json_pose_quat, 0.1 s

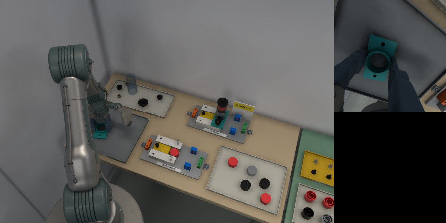R 405 297 16, 2 -7 -100, 41 -91 7, 57. Base. Camera -148 -421 1261, 50 35 -79, 55 -84 -2
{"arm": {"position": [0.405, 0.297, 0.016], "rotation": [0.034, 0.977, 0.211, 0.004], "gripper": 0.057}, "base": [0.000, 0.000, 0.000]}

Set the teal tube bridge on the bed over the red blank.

{"arm": {"position": [0.405, 0.297, 0.027], "rotation": [0.035, 0.982, 0.186, 0.003], "gripper": 0.047}}
